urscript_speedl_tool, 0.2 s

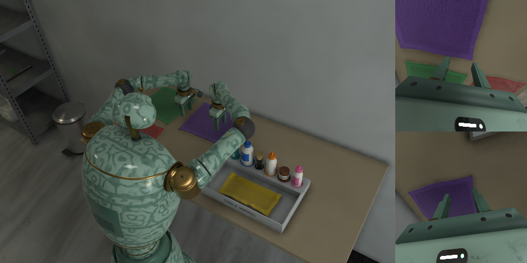R 9 1270 1350, 0 100 0, -57 0 -82, 50. L -160 1274 1467, -2 100 0, -58 -1 -81, 51. Base. Camera 1379, -6 70 72, 100 8 0

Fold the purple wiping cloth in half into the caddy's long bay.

speedl(in_tool([-0.017, -0.179, 0.098, 0.01, 0.00, -0.02]), a=5) # right
rq_move(138) # right
speedl(in_tool([-0.020, -0.174, 0.095, 0.00, 0.00, -0.02]), a=5) # left
rq_move(137) # left
set_base([0.000, 0.000, 0.00])
